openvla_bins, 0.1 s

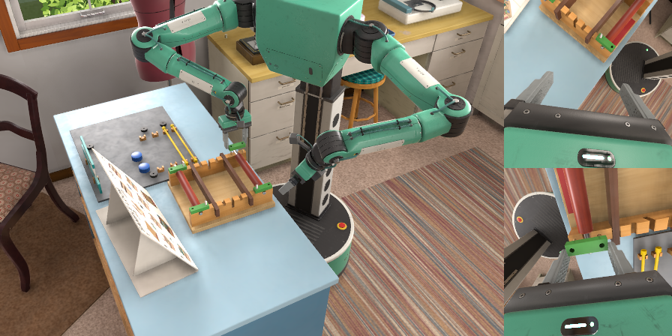R -61 -94 1871, 0 76 65, -91 27 -32, 63. L 128 35 1546, -43 45 78, 57 -54 62, 110. Base. Camera 1267, 0 -76 -65

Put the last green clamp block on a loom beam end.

128 131 130 128 128 128 123 128 128 128 128 128 128 255 128 128 128
